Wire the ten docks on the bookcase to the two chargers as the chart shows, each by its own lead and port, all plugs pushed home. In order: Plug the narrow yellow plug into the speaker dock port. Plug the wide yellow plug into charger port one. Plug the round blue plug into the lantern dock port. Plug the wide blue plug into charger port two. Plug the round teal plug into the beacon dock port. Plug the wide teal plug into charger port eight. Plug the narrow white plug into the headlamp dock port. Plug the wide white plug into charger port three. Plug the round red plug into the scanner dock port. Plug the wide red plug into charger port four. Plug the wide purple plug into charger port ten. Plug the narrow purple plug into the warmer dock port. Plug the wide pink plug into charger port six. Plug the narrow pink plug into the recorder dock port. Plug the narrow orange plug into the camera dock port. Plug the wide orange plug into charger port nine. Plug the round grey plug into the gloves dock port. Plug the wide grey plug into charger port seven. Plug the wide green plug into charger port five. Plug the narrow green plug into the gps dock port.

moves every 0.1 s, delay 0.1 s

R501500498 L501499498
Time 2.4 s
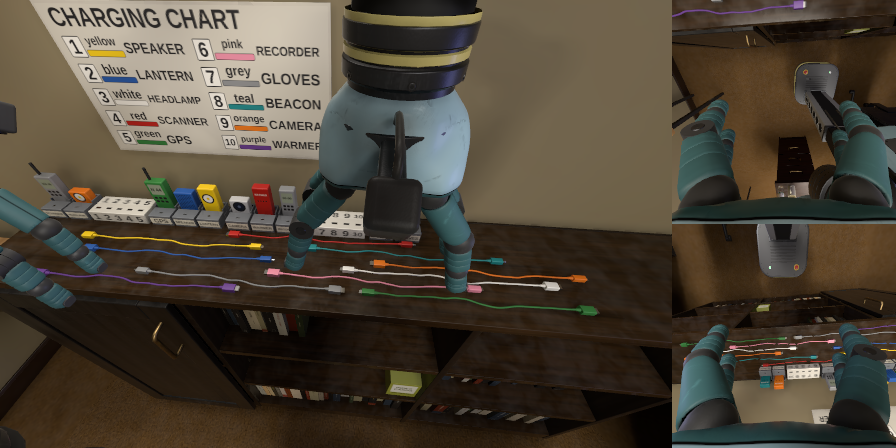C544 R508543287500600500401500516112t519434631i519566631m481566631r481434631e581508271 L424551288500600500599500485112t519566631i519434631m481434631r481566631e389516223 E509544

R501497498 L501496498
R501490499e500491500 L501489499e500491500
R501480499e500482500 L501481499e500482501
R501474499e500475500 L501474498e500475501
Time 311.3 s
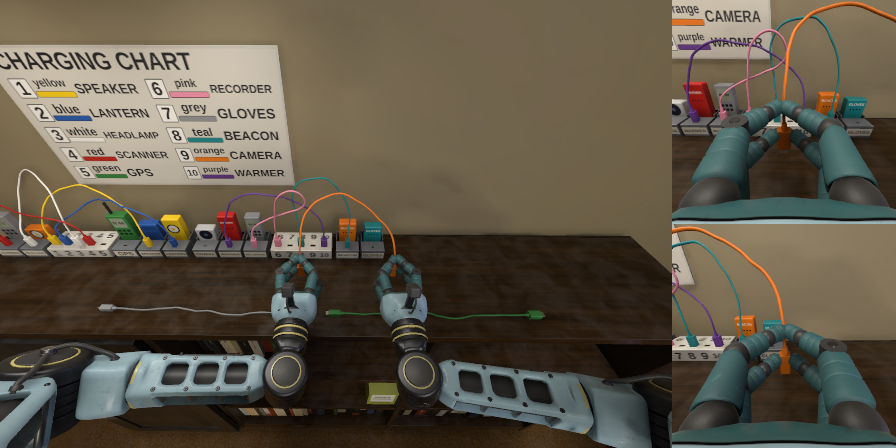C543 R532614340500501600600500500000t519496631i519505632m481512631r481490630e603596265 L480615340500501600600500500000t519503631i519494632m481487631r481513631e407596275 E500543

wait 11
R504501498 L504504511501500500500
R508503498501500500500 L508508524503500500500
R507503498 L510511541504500499500
L510512552503500499500e525499517
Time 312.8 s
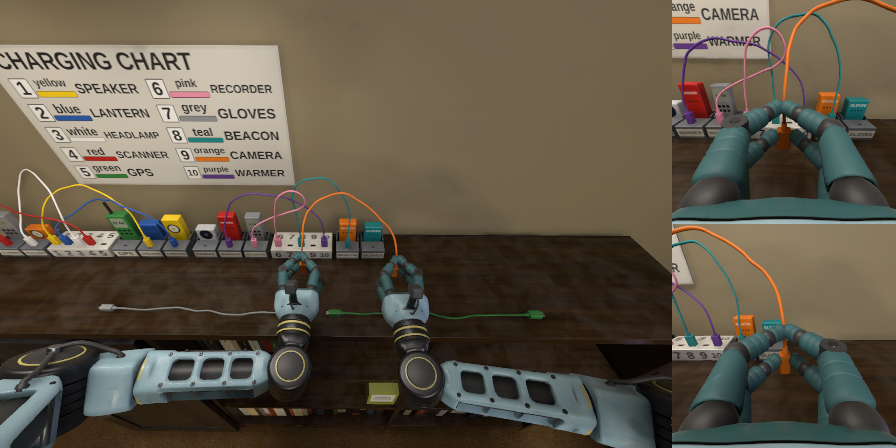C543 R533615339500500600600500500000t519496631i519505632m481512631r481490630e605595265 L482616344500499600600500500000t519503631i519494632m481487631r481513631e409597276 E500543

R501500499 L507510555e523495518
L503506550e520494516
L500503538500501500500e514495511
L499501525
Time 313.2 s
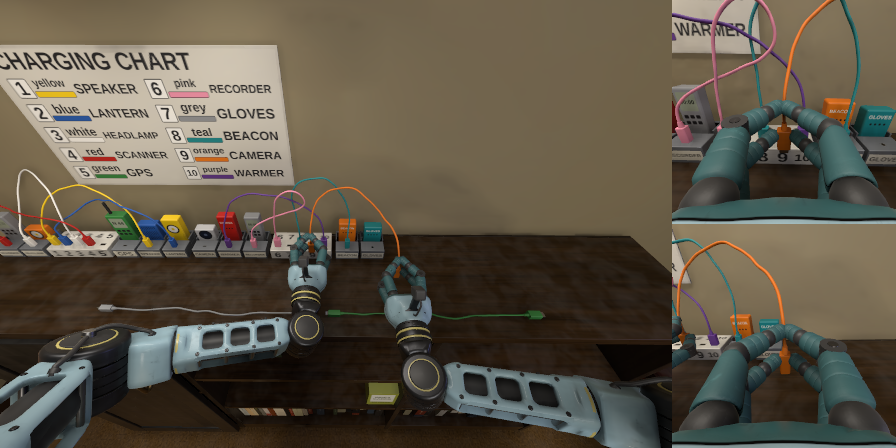C543 R534615339500500600600501500000t519496631i519505632m481512631r481490630e605595264 L484620363499496600600500501000t519503631i519494632m481487631r481513631e418596281 E500543

L499500512
hold
hold
hold
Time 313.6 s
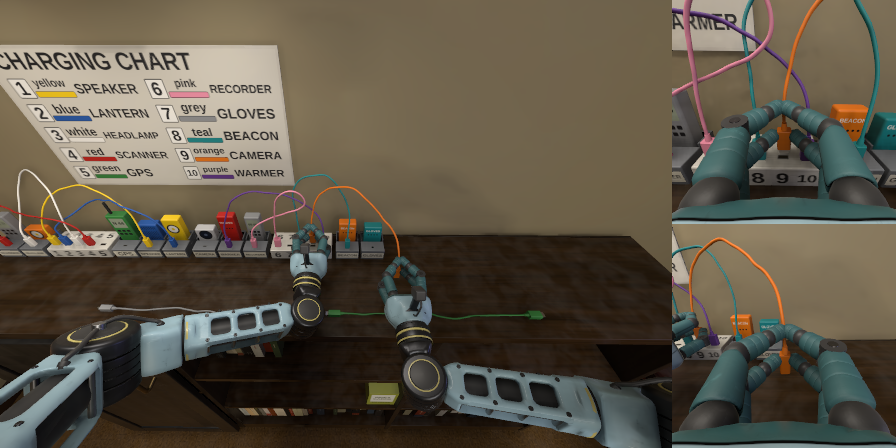C543 R534615339500500600600500500000t519496631i519505632m481512631r481490630e605595264 L484620370500496600600500500000t519503631i519494632m481487631r481513631e420596283 E500543

hold
hold
L499500499
L499502498
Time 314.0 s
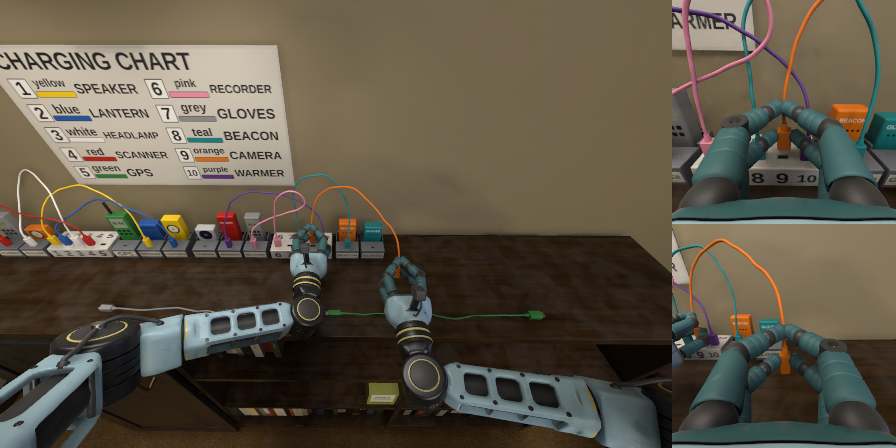C543 R534615339500500600600500500000t519496631i519505632m481512631r481490630e605595264 L484620370500496600600500500000t519503631i519494632m481487631r481513631e420595283 E500543

L499503498
L499503498
L499503499
L499504499
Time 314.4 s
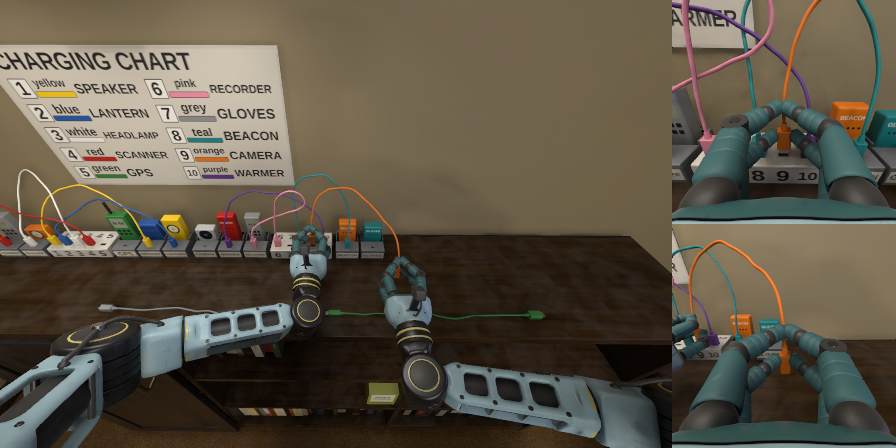C543 R534615339500500600600500500000t519496631i519505632m481512631r481490630e605595264 L484621369500496600600499500000t519503631i519494632m481487631r481513631e420596283 E500543

L500505499
L500507500
L500508501
L500509501
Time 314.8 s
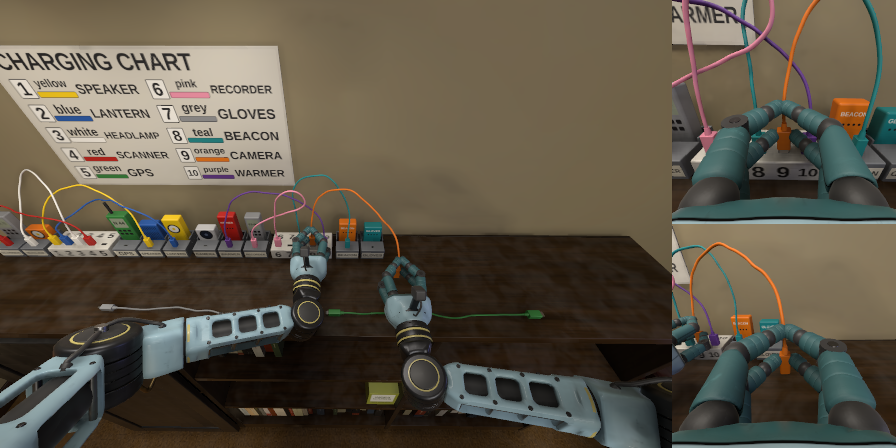C543 R534615340500500600600500500000t519496631i519505632m481512631r481490630e605595265 L484623370500496600600500500000t519503631i519494632m481487631r481513631e421596283 E500543

L499510501
L499511501
L499510502
hold
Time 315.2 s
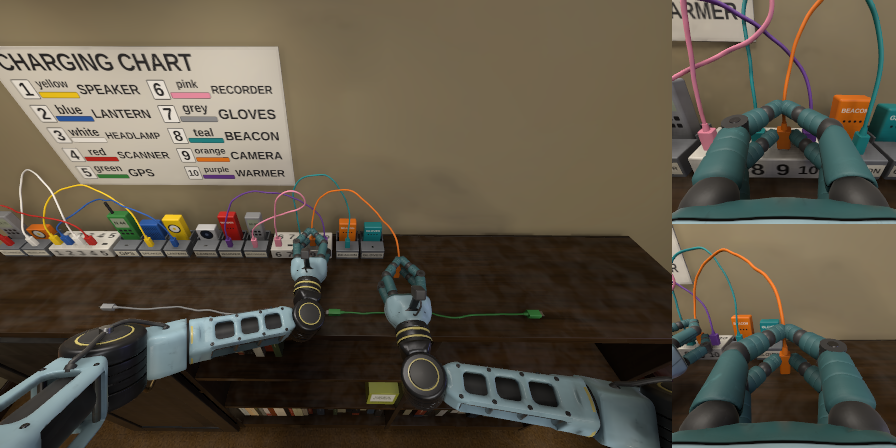C543 R534615340500500600600500500000t519496631i519505632m481512631r481490630e605595266 L484624371500495600600499500000t519503631i519494632m481487631r481513631e422597284 E500543

hold
hold
hold
L499504500t500474482i500540468m500538474r500462474
L499503499t500486490i500527481m500527485r500473485
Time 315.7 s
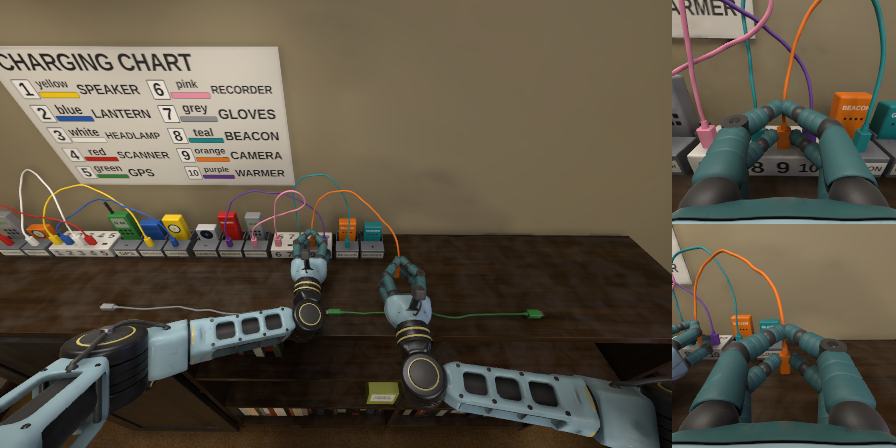C543 R534615340500500600600500500000t519496631i519505632m481512631r481490630e605595266 L484625371500495600600500500000t519503631i519494632m481487631r481513631e422598284 E500543

Lt500503498i500504495m500509497r500491497
Lt500511500i500492498m500499500r500501500
L499503499t500511501i500491500m500499500
L499503498t500508501m500499500r500501500
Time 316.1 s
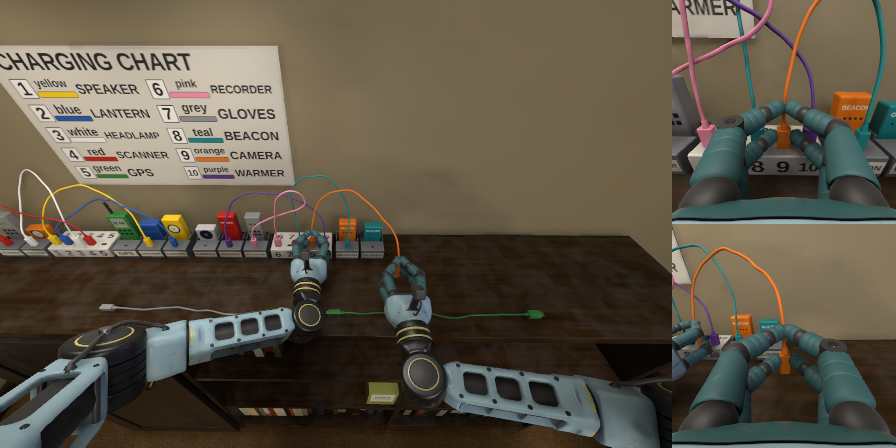C543 R534615340500500600600500500000t519496631i519505632m481512631r481490630e605595265 L484625370500495600600499500002t519510630i519492630m481486631r481514631e422597283 E500543

L499503497t500503501
L499503494
L499503490
R498499498 L499501483e495500498
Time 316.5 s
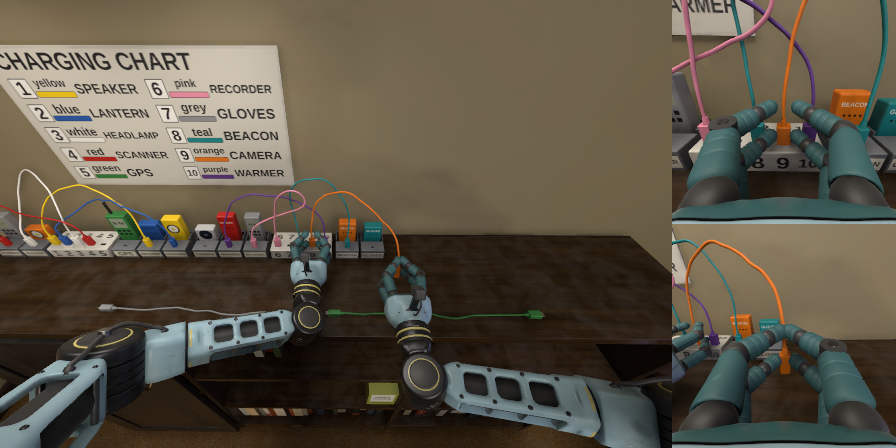C543 R534615339500500600600501500000t519496631i519505632m481512631r481490630e605595264 L484626368500496600600499500013t519515631i519486631m481484631r481515631e421598282 E500543

R489499498 L499498469
R478499498 L499496454m500501500
R463500499 L498495440e482507484
R453501499 L493492434e479505482
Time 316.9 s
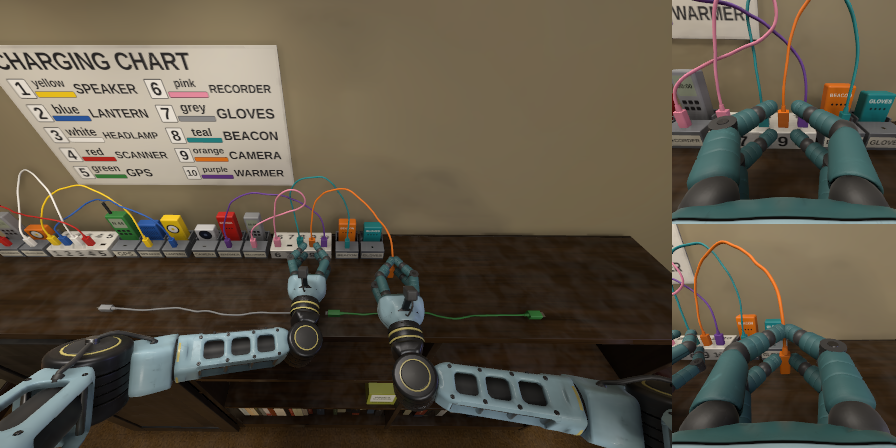C543 R529615339500500600600501500000t519496631i519505632m481512631r481490630e602597265 L484625356501496600600500499013t519515631i519486631m481485631r481515631e417599279 E500543

R447501499500500499500 L473488448499499500500e465495481
R446501498 L450484469498499500500e451481479
R446501498 L434481487498499500500e443468477
R447501498 L429481496498499500500e444461473
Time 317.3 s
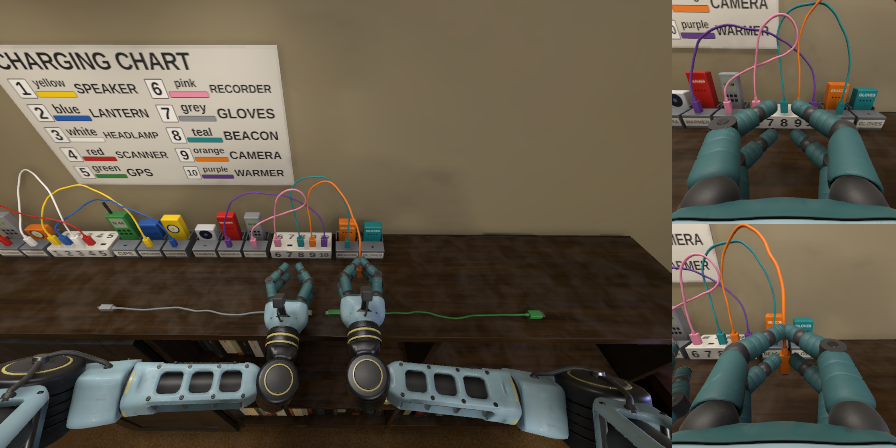C543 R510616339500500600600500500000t519496631i519505632m481512631r481490630e587604271 L473621339500499600600500500013t519515631i519485631m481485631r481515631e405597272 E500543

R455500498 L438483500e454463474
R466500498 L452486501499499500500
R482500499 L472491500
R494500499
